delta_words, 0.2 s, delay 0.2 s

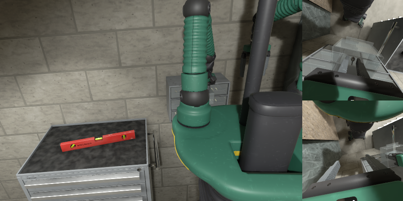R 491 370 968, 0 100 0, -100 0 -4, 96. L 258 519 1037, -1 97 24, -100 0 -5, 28. Camera 769, -3 45 89, 100 6 0

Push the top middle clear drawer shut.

R right 0 L left 1 up 54 near 14 tipnear 2
